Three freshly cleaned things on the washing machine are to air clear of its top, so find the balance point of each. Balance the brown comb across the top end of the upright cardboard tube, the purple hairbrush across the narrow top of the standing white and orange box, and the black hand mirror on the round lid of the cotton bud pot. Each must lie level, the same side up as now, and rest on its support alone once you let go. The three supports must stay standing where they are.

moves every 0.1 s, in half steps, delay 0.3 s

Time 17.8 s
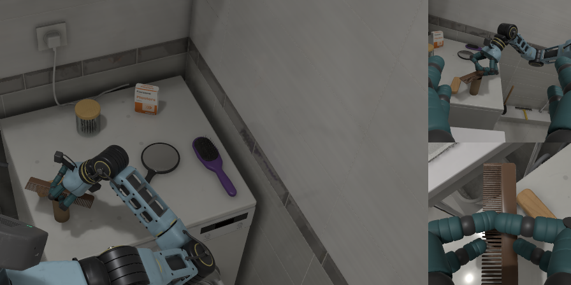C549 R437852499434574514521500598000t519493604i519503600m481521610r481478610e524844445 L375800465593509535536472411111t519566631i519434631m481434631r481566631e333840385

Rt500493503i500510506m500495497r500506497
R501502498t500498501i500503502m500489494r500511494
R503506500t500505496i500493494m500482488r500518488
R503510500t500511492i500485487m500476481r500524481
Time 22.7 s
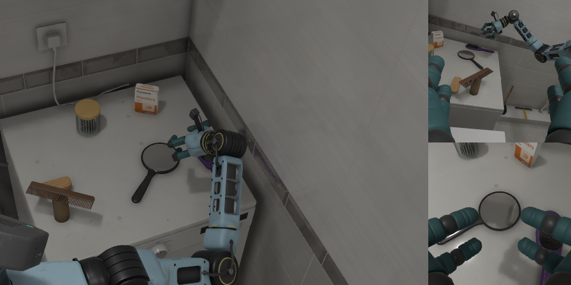C549 R515840539450565558576500566037t519473611i519527611m481527611r481473611e537837438 L375800465593509535536472411111t519566631i519434631m481434631r481566631e333840385

R498560499e499554502 L500560497e501556498
R500558497e499554502 L500560497e501556498
R500550497e500552503 L500550497e500552503
R500532497e502540504 L498534496e498540506
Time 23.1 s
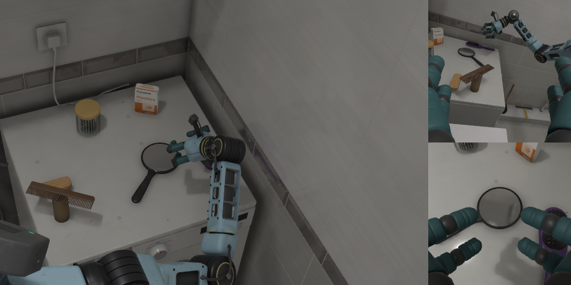C549 R515847539450565558576500566037t519473611i519527611m481527611r481473611e536842438 L375806465593509535536472411111t519566631i519434631m481434631r481566631e333845384

Re501522506
hold
hold
hold
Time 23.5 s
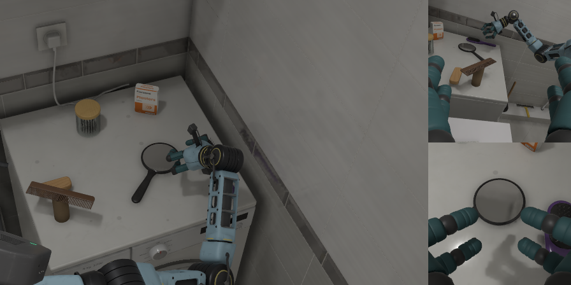C549 R515855539450565558576500565037t519473611i519527611m481527611r481473611e536851438 L376814465593509535536472411111t519566631i519434631m481434631r481566631e333854384

L500500497
hold
Rt500499501i500501501r500499501
Rt500495507i500505507m500505507r500495507
Rt500483516i500517516m500517516r500483516
Rt500471518i500530519m500530519r500470519
Rt500468512i500529514m500529514r500471514
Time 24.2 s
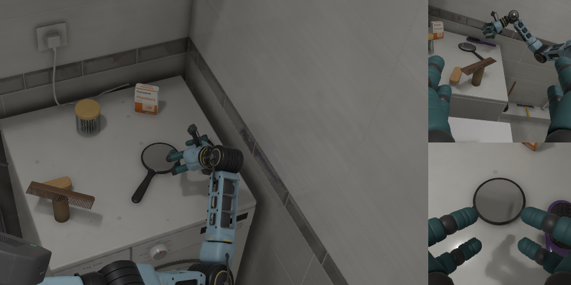C549 R515855539450565558576500565038t519473612i519527612m481527611r481473612e536852438 L375815465593509535536472411111t519566631i519434631m481434631r481566631e333855385

Rt500479504r500481506
Rt500490500i500513500m500513500r500487500
Ri500507499m500507499
hold
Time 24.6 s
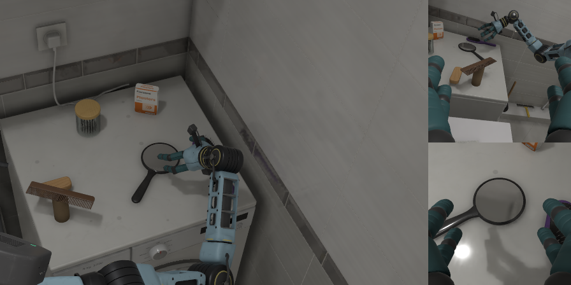C549 R515855539450565558576500565102t519439631i519557632m481557631r481443632e536852438 L375815465593509535536472411111t519566631i519434631m481434631r481566631e333855385

R501498498t500506500i500494500m500494500r500506500
R518500506502504501500t500512500i500488500m500488500r500512500
R540504516505510504500t500512500i500488500m500488500r500512500
R568510530509516507500t500511500i500490500m500490500r500511500
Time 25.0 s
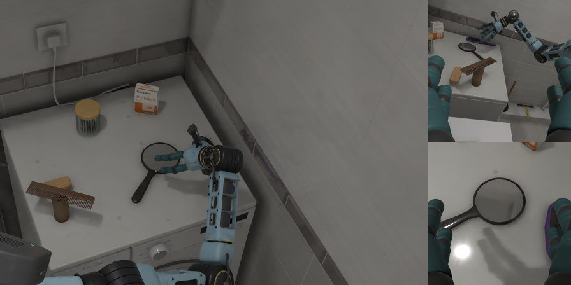C549 R515855539450565558576500565112t519434631i519565631m481565631r481434631e536852438 L375815465593509535536472411111t519566631i519434631m481434631r481566631e333855385

R588516541513522510500t500508501i500488501m500488501r500512501
R597522545515524510500t500503500i500497500m500497500r500503500
R597530545515524510500t500509500i500486500m500486500r500514500
R578536536513520505500t500520499i500471497m500471497r500529497
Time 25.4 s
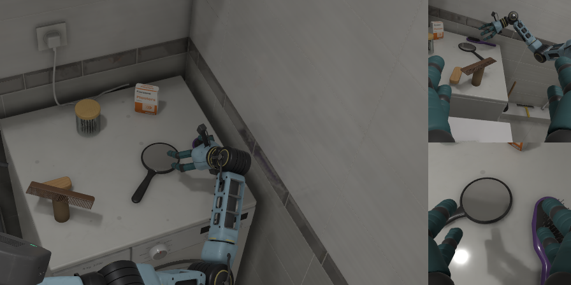C549 R523856543452561563579500561086t519449631i519552631m481552631r481449631e536852438 L375815465593509535536472411111t519566631i519434631m481434631r481566631e333855385

R556540523509516505500t500498499i500503499m500503499r500497499
R530530511e487510507
R513516503503506500500
Rt500496500
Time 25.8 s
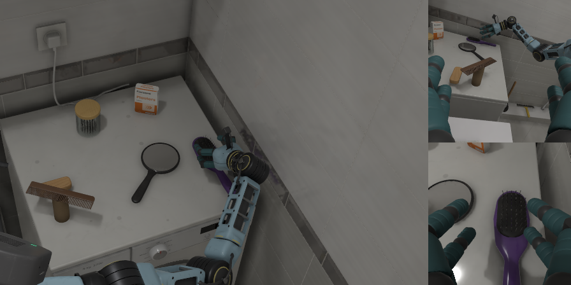C549 R537861550456554572586501552061t519460632i519537632m481537632r481463632e535851441 L376815465593509535536472411111t519566631i519434631m481434631r481566631e333855385

hold
hold
hold
R498510503
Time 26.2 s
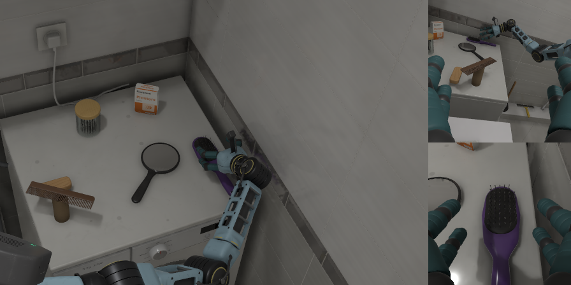C549 R541865552459552575588500548080t519451631i519548631m481548631r481452631e534852442 L375815465593509535536472411111t519566631i519434631m481434631r481566631e333855385

R494520508
R493534512
R493540512
R494540508
R495534503
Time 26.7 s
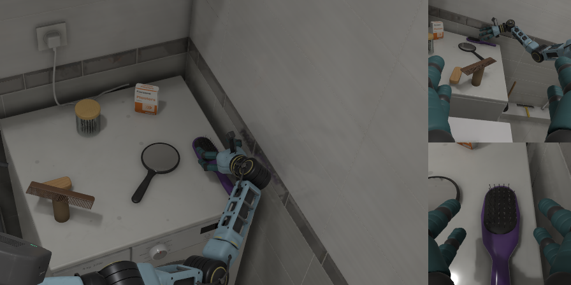C549 R541866553459552575588500548081t519451631i519549631m481549631r481451631e533852442 L376815465593509535536472411111t519566631i519434631m481434631r481566631e333855385

R497524500502500501500
R498514499
hold
hold
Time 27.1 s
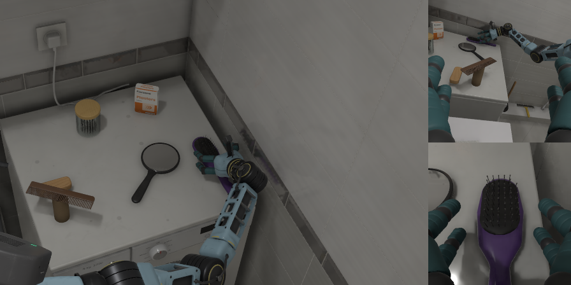C549 R540873555459552575588500548081t519451631i519549631m481549631r481451631e531853444 L376815465593509535536472411111t519566631i519434631m481434631r481566631e333855385

hold
Rt500506500i500494500m500493500r500507500
Rt500512500i500488500m500487500r500513500
Rt500512500i500488500m500487500r500513500
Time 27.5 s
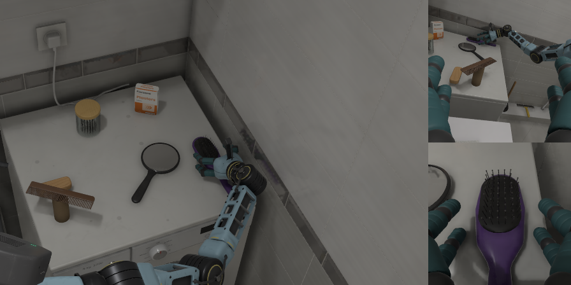C549 R540875555459551575588500548081t519451631i519549631m481549631r481451631e531854444 L375815465593509535536472411111t519566631i519434631m481434631r481566631e333855385

Rt500512500i500488500m500488500r500512500
Rt500512500i500488500m500488500r500512500
Rt500502500i500496500m500496500r500504500
Rt500508498i500484497m500481497r500518497
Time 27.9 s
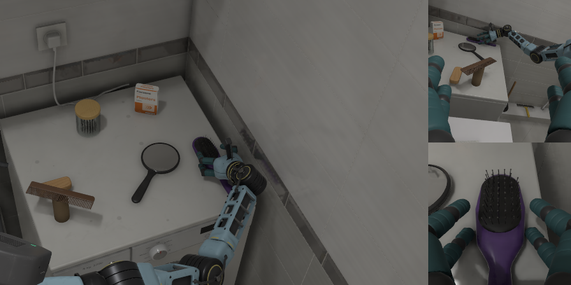C549 R540875555459551575588500548059t519463631i519538631m481537631r481463631e531854444 L375815465593509535536472411111t519566631i519434631m481434631r481566631e333855385

Rt500518494i500470490m500465489r500535489
Rt500526489i500460481m500454479r500547479
Rt500521492
Rt500519493r500548478
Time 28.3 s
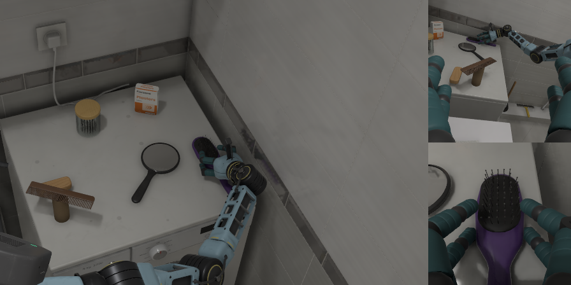C549 R540875555459551575588500548038t519473630i519527631m481533631r481465631e531854444 L375815465593509535536472411111t519566631i519434631m481434631r481566631e333855385

Rt499515495i500466483m500458481r500546480
Rt499514495i500467484m500459482r500545481
Rt499513496i500468485m500460483r500544482
hold
Rt499512496i500469486m500461484r500543483
Ri500470486
R497490500i500470487m500462485r500542484
R493474502
R488444509501502498500
R480414512501508498500
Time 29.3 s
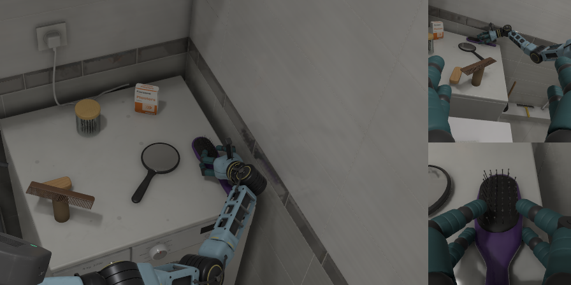C549 R540875555459551575588500548029t519479627i519525630m481532631r481465631e531854444 L375815465593509535536472411111t519566631i519434631m481434631r481566631e333855385

R480412512501510498500e508486506
R485440506500508500500
hold
hold
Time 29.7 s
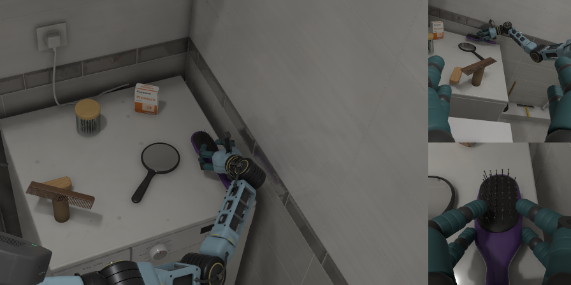C549 R538868557460551576589500547029t519479627i519525630m481532631r481465631e532852444 L376815465593509535536472411111t519566631i519434631m481434631r481566631e333855385

hold
hold
hold
hold
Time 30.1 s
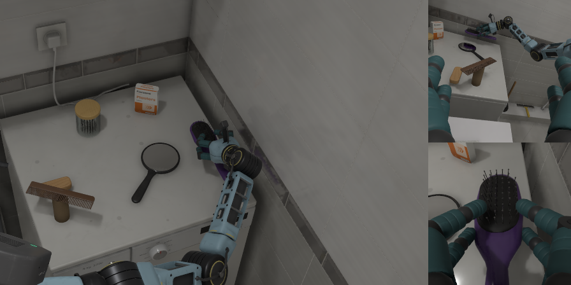C549 R536861558463552577590500543029t519479627i519525630m481532631r481465631e533851445 L375815465593509535536472411111t519566631i519434631m481434631r481566631e333855385

hold
R498496496
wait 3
R479460514502510501500
R459426534502520501500
R434410552502526501500e490472538
R417420564500528500500e477470553
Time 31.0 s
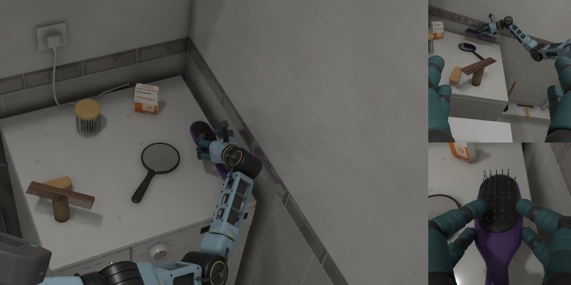C549 R536861558463552577590500543029t519479627i519525630m481532631r481465631e533851445 L376815465593509535536472411111t519566631i519434631m481434631r481566631e333855385

R407440574500528500500e459472565
R400456582501528498500e443474572
R396470584503528500500e424476578
R395476586503528500500e407474580
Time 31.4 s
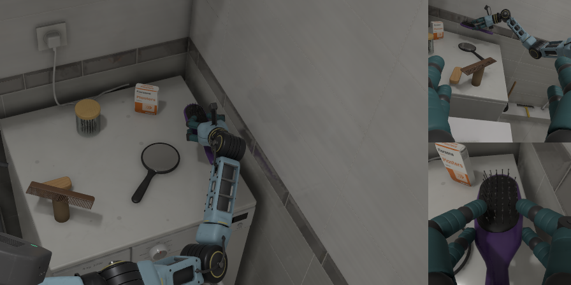C549 R529851564471552581594500533029t519479627i519525630m481532631r481465631e531847450 L376815465593509535536472411111t519566631i519434631m481434631r481566631e333855385

R389480586503528500500e398462578
R389484586503528500500e398444575
R392492583503528500500e399424571
R402502576501526498500e390410559
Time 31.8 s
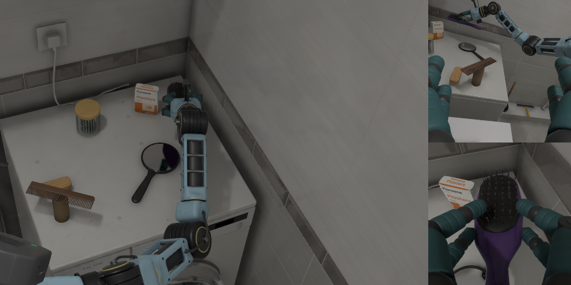C549 R513844579485552584599500517029t519479627i519525630m481532631r481465631e520843462 L376815465593509535536472411111t519566631i519434631m481434631r481566631e333855385

R426512556501520498500e401418545
R452520536501514498500e418434527
R475516516
hold
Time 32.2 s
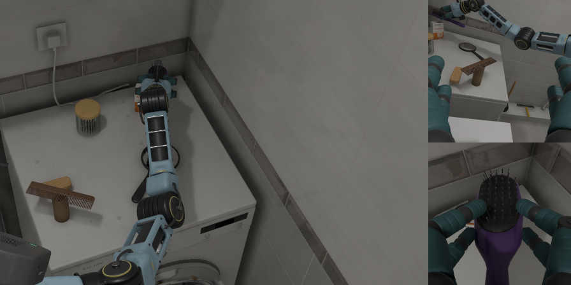C549 R495843594499552585600500500029t519479627i519525630m481532631r481465631e503832474 L375815465593509535536472411111t519566631i519434631m481434631r481566631e333855385

hold
hold
hold
hold
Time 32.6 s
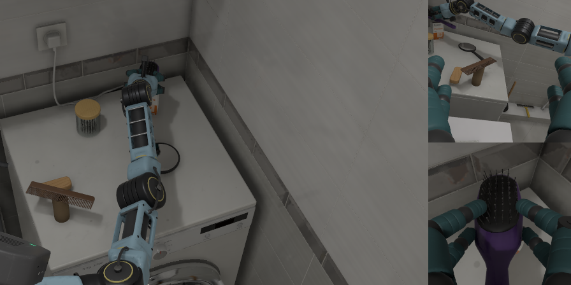C549 R487846601507552585600500492029t519479627i519525630m481532631r481465631e492823477 L375815465593509535536472411111t519566631i519434631m481434631r481566631e333855385

hold
R501498493
R499498492
hold
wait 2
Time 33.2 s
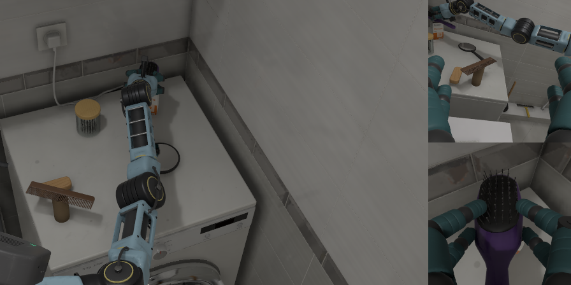C549 R487847601507552585600500492029t519479627i519525630m481532631r481465631e492823477 L375815465593509535536472411111t519566631i519434631m481434631r481566631e333855385

R503502492
R506506492
R506508492502500501500
R502508494
R499506494e504498498
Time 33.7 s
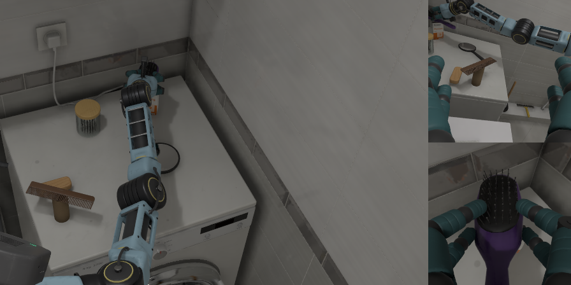C549 R487847600507552585600500492029t519479627i519525630m481532631r481465631e493824477 L375815465593509535536472411111t519566631i519434631m481434631r481566631e333855385

R499502494t499509498i500477492m500471491r500533491e504492501
Rt500503499i500492498m500490498r500512498
Rt500499500i500501500m500501500r500499500
Rt500497500i500503500m500503500r500497500
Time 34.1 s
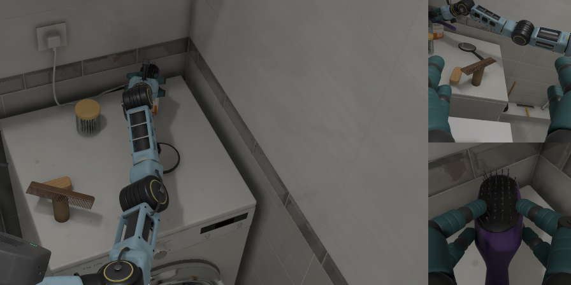C549 R487849600506551586600500492029t519479627i519525630m481532631r481465631e495826477 L375815465593509535536472411111t519566631i519434631m481434631r481566631e333855385

Rt500495500i500505500m500505500r500496500
Rt499477502i500520500m500517500r500484499
Rt499471502i500520500r500484499
Rt499481502i500516500m500510500r500492499
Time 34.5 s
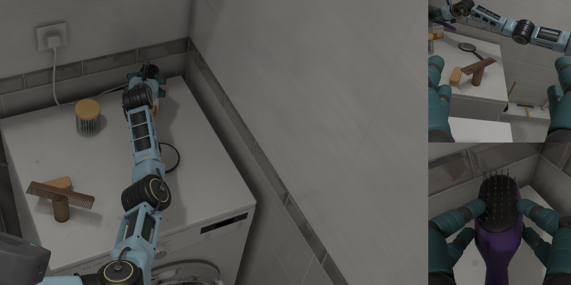C549 R487849600506551586600500492032t519478628i519526630m481533631r481462631e496825477 L375815465593509535536472411111t519566631i519434631m481434631r481566631e333855385

Rt500494501m500503500r500501500
hold
hold
hold
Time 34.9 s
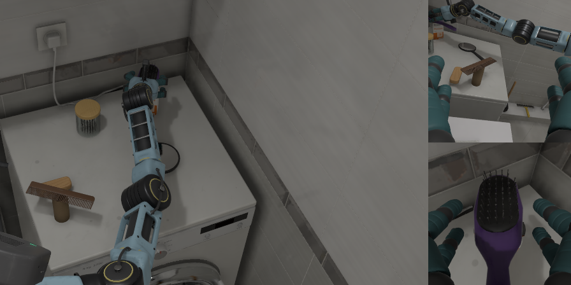C549 R487849600506551586600500492073t519454630i519543631m481547631r481449631e496825477 L375815465593509535536472411111t519566631i519434631m481434631r481566631e333855385

R499494494r500501500 L500496497
R499482494e494482501 L500484497e500484503
R501464496e494464501 L500466497e500466503
R501446496e493448502 L500446497e499450504
R499436494e493442502 L501438496e499444507
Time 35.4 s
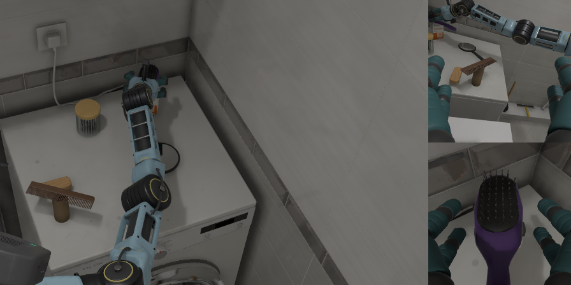C549 R487849600506551586600500492079t519452631i519548631m481549631r481451631e496825477 L375815465593509535536472411111t519566631i519434631m481434631r481566631e333855385

R499438494e494442501 L500438497e501444506
R499440494e494442501 L500442497e499444504
R499444494e494442501 L500444497e500444503
R499448494e494444501 L500450497e500446500
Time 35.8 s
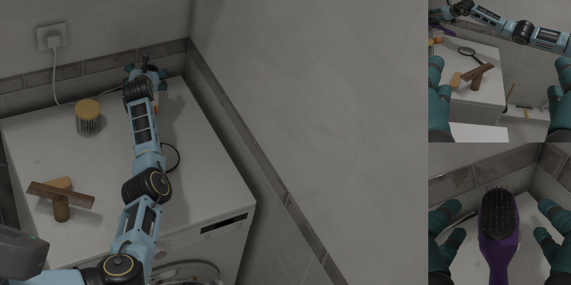C549 R487840600506551586600500492079t519452631i519548631m481549631r481452631e496818477 L375806465593509535536472411111t519566631i519434631m481434631r481566631e333848385

R501458496e492450501 L500460497e502454497
Re492468501
hold
hold
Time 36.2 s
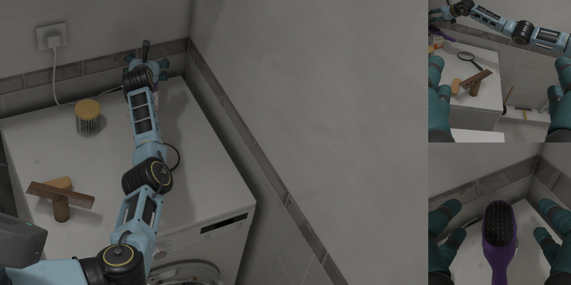C549 R487832600506551586600500492079t519452631i519548631m481549631r481452631e496809477 L375798465593509535536472411111t519566631i519434631m481434631r481566631e333838385

hold
hold
R499496494
hold
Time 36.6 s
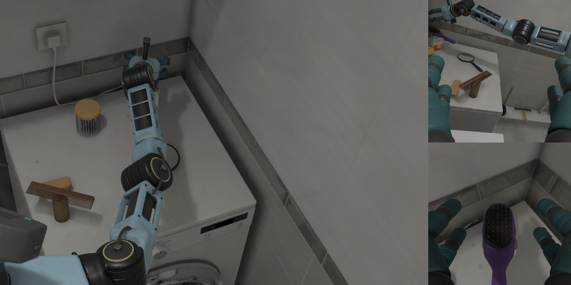C549 R487829600506551586600500493079t519452631i519548631m481549631r481452631e495805477 L375795465593509535536472411111t519566631i519434631m481434631r481566631e333835385

Rt500498500i500502501m500501500r500499500
Rt500494501i500506501m500505501r500494501
Rt500488501i500512501m500512501r500488501
Rt500486500i500515500m500515500r500485500
Rt500488499i500512499m500512499r500488499
hold
